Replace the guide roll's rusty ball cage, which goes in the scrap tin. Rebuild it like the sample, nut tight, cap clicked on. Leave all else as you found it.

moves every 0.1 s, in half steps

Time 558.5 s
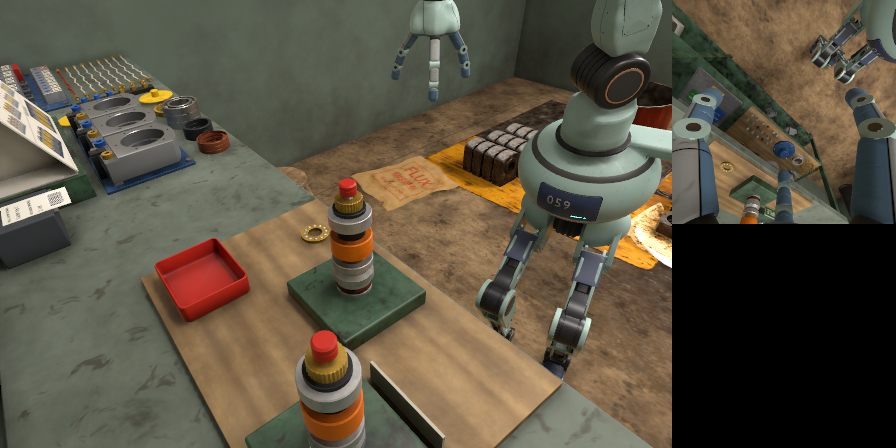C536 R544576472501600500579499439142t500418647i571541647m429541647e629498480

Rt500501500i499500500m501500500
R501480496500506500500t500512500i490494500m510494500
R506452487500514500500
R518442466500516500500t500511499i491495499m509495499
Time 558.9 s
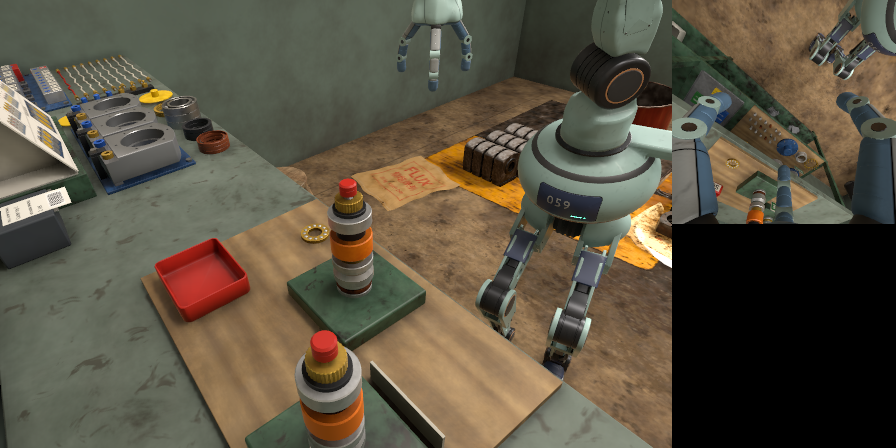C536 R545570470501600500575499434126t500429647i561535647m439535647e630498480

R531452441500514500500t500507499i491495499m509495499
R541470421500512500500t500506500i490495500m510495500
R548484407500508500500t500505500i490494500m510494500
R550494403498506499500t500506500i489494500m511494500
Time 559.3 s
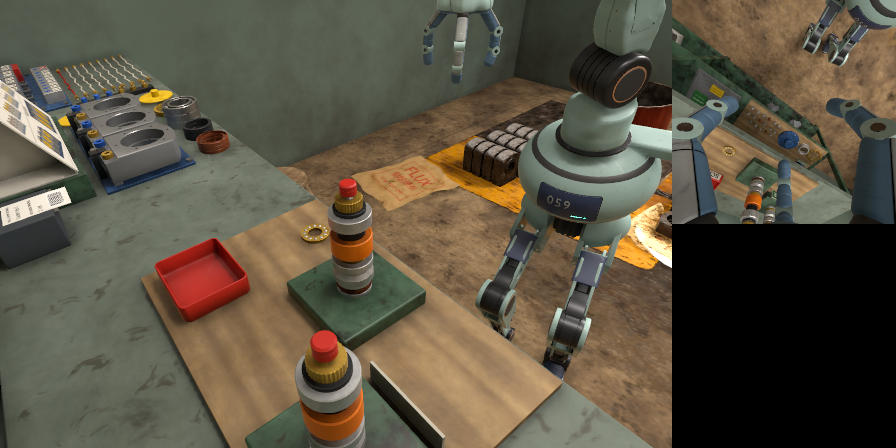C536 R554564452500600501570501429105t500436647i551530647m449530647e635497481

R550496403498506499500t500507500i490494500m510494500
R550496403498506499500t500508500i490494500m510494500
R550496403498506499500t500508500i490494500m510494500
R550496403498506499500t500508500i490494500m510494500
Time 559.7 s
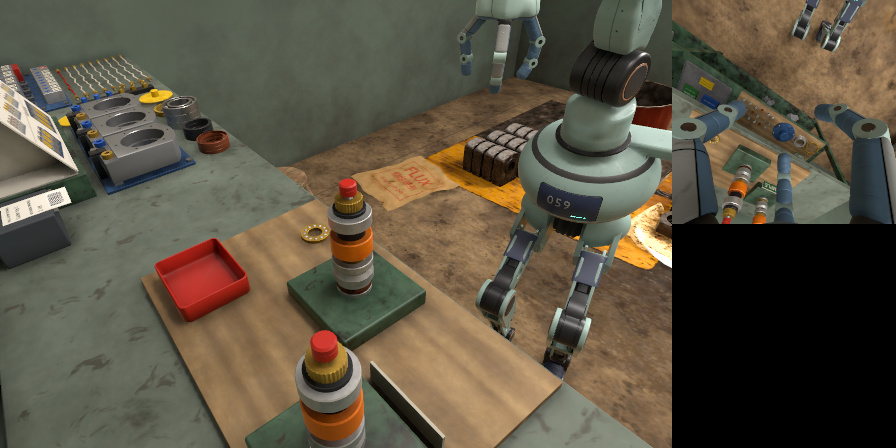C536 R564563434500600501567501426084t500445647i541524647m459524647e636497481

R550498403498506499500t500509500i490494500m510494500
R548498402498506499500t500509500i491495500m509495500
R548496402498506499500t500512500i496497500m504497500
R550496403499504497500t500512500i496498500m504498500
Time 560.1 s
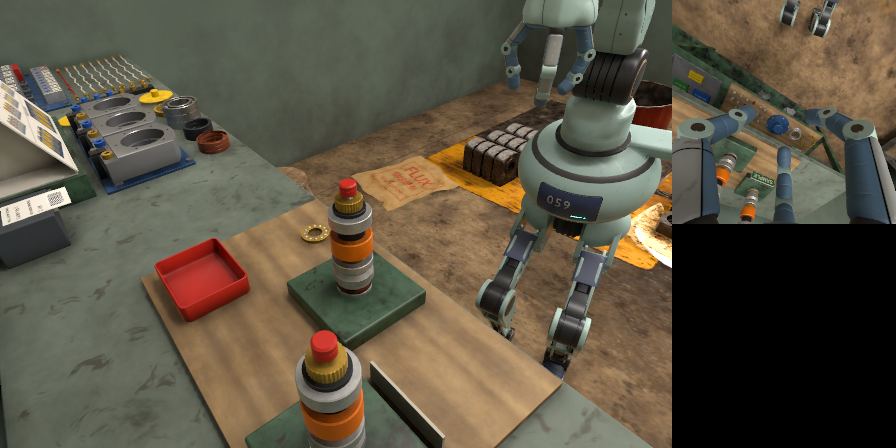C536 R574562413499600501563501422061t500456647i531518647m470518647e632498477

R550496403497504497500t500511500i498499500m502499500
R550498401496506499500t500510498i484491495m516491495
R550498403498506499500t500504500i499500500m501500500
R544496414498506499500t500513496i485491494m515491494
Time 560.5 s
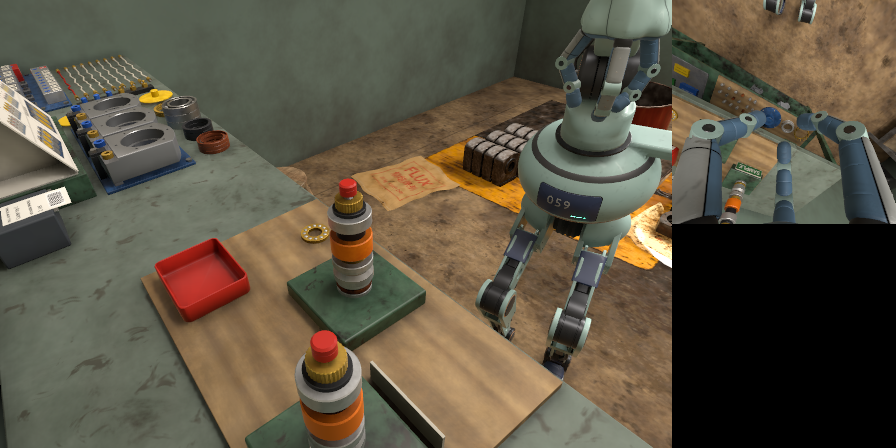C536 R586560389499600501560501420040t500468646i523513645m477513645e628501467

R536498430t500499501i507504502m493504502
R523500457498502499500
R508500482
hold
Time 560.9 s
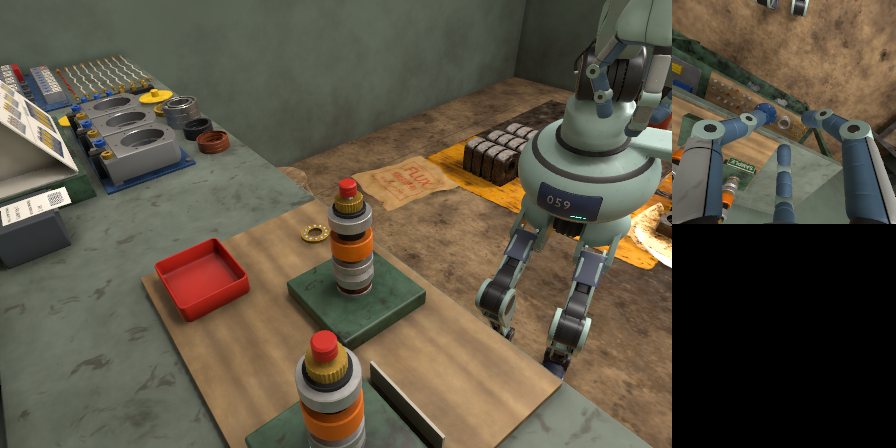C536 R590560381500600500558500419048t500468646i527516646m473516646e626504460

R499500502
hold
B503499498
B512497492
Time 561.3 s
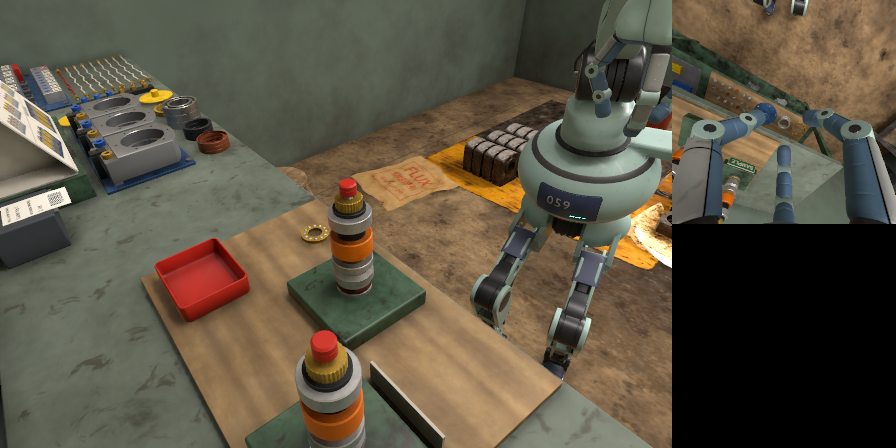C536 R590560382500600500558500419049t500467647i528516646m472516646e626504460

B524494484
B537491477
B546489471
B553487466
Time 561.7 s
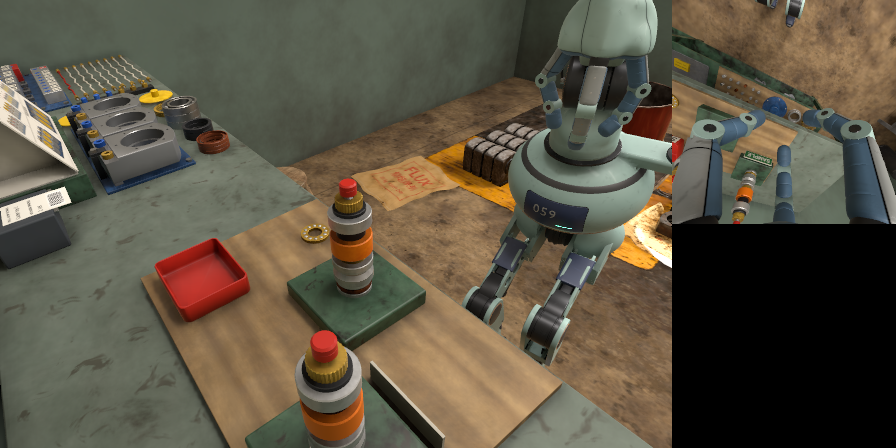C536 R571560376500600500553500415049t500467647i528516646m472516646e613504452

B559485461
B562483460
B563483460
B559484462
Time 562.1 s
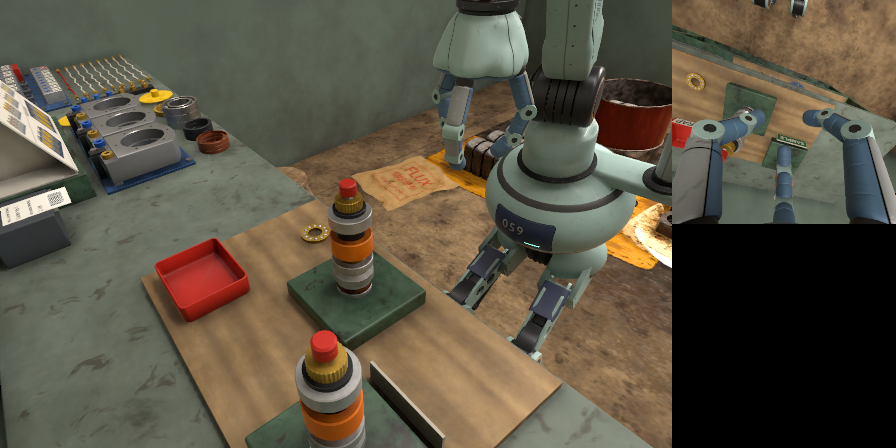C536 R536561369500600500542500409049t500467647i528516646m472516646e586504440

B555486464
B548488468
B540490474
B529493481
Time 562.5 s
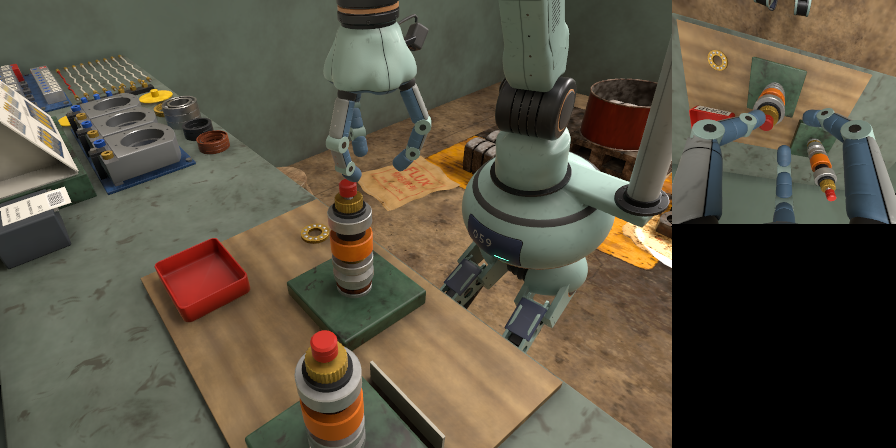C536 R505561366500600500533500406049t500467647i528516646m472516646e564504432

B517496489
hold
hold
R486504510t500502500i498499500m502499500 B500500500
